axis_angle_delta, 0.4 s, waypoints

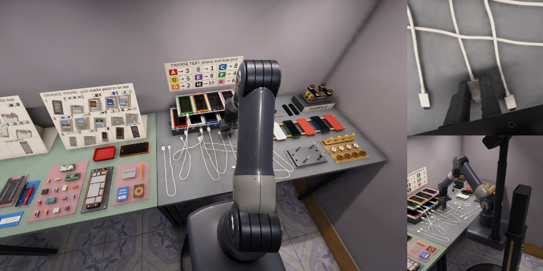R 541 -103 12, -1 0 -100, -6 100 0, 15. Base. Head -11 52. Camera 15 139 735, 60 -12 -79, -19 -98 0

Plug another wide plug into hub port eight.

position: 0.0 0.0 0.8; gripper: 0.0
base: 0.0 0.0 0.0
head: -0.1 0.0
